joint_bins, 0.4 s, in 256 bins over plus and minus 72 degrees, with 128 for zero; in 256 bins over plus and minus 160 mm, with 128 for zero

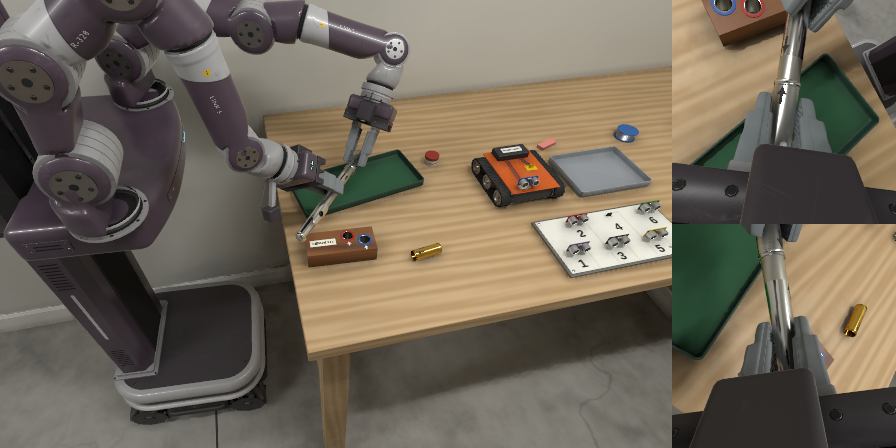R joints -4 5 37 126 -17 -35 -44, 455 -125 938, 70 22 -68, 69 -48 55, 19. L joints -13 52 38 17 -146 -92 66, 515 -45 941, -38 -48 -79, -83 56 6, 22. Torso joints 673. Camera 371 -743 1505, 10 67 -73, 99 -14 0

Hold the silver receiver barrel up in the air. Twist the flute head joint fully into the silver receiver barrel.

118 128 138 126 154 110 104 3 128 128 128 128 128 128 128 3 128
